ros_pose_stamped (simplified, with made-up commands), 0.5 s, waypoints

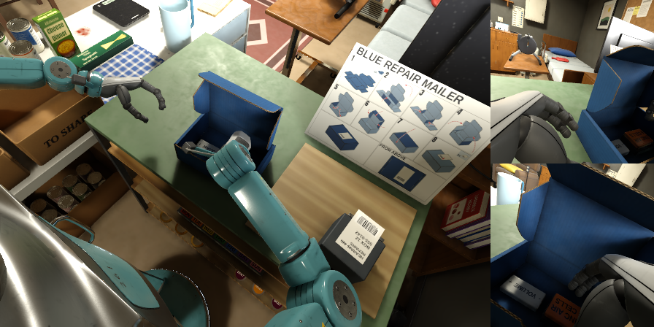R 481 12 112, -2 28 -96, 100 9 1, 66, tips 15 6 124, 21 88 125, 4 87 125. L 464 257 121, 0 -82 -57, -100 0 0, 47, tips 15 -16 124, 21 -78 125, 4 -78 125. Base. Camera 179 -198 720, 45 23 -86, 58 -81 9
right_pose: {position: {x: 0.4814, y: 0.0121, z: 0.1122}, orientation: {x: -0.668, y: -0.730, z: -0.099, w: 0.102}}
right_gripper: {position: 0.0660}
right_thumb: {thumb_x: 0.0151, thumb_y: 0.0064, thumb_z: 0.1243}
right_index: {index_x: 0.0211, index_y: 0.0875, index_z: 0.1254}
right_middle: {middle_x: 0.0043, middle_y: 0.0873, middle_z: 0.1255}
left_pose: {position: {x: 0.4638, y: 0.2569, z: 0.1214}, orientation: {x: 0.629, y: -0.625, z: 0.327, w: 0.326}}
left_gripper: {position: 0.0468}
left_thumb: {thumb_x: 0.0146, thumb_y: -0.0161, thumb_z: 0.1239}
left_index: {index_x: 0.0209, index_y: -0.0779, index_z: 0.1251}
left_middle: {middle_x: 0.0040, middle_y: -0.0779, middle_z: 0.1251}
base: {forward: 0.0000, left: 0.0000, turn_left: 0.000}

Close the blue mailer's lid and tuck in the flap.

right_pose: {position: {x: 0.5012, y: -0.0858, z: 0.1204}, orientation: {x: -0.679, y: -0.690, z: -0.167, w: 0.188}}
right_gripper: {position: 0.0667}
right_thumb: {thumb_x: 0.0152, thumb_y: 0.0067, thumb_z: 0.1243}
right_index: {index_x: 0.0210, index_y: 0.0878, index_z: 0.1254}
right_middle: {middle_x: 0.0043, middle_y: 0.0869, middle_z: 0.1255}
left_pose: {position: {x: 0.4636, y: 0.2569, z: 0.1213}, orientation: {x: 0.629, y: -0.626, z: 0.327, w: 0.326}}
left_gripper: {position: 0.0472}
left_thumb: {thumb_x: 0.0148, thumb_y: -0.0158, thumb_z: 0.1239}
left_index: {index_x: 0.0209, index_y: -0.0781, index_z: 0.1251}
left_middle: {middle_x: 0.0041, middle_y: -0.0780, middle_z: 0.1250}
base: {forward: 0.0000, left: 0.0001, turn_left: 0.000}
